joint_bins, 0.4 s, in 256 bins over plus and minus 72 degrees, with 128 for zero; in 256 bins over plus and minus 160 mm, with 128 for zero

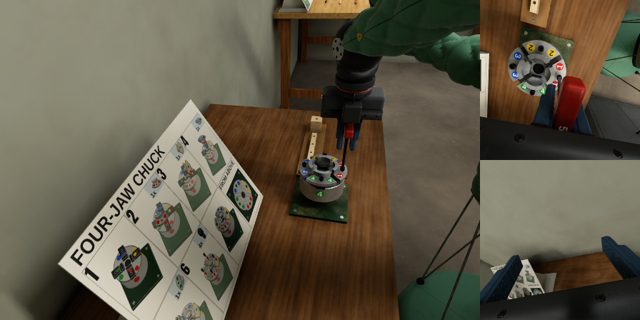R joints 56 76 3 131 -102 82 57, 551 -456 1308, 94 16 -29, 4 -93 -37, 110. L joints 147 18 -127 123 136 -56 150, 529 -37 995, -1 -1 -100, -97 23 1, 15. Torso joints 480. Camera 711 542 1416, 6 -79 -61, -100 -2 -8

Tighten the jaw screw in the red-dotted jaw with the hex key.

127 128 129 128 128 128 128 255 112 137 145 128 112 112 52 1 129
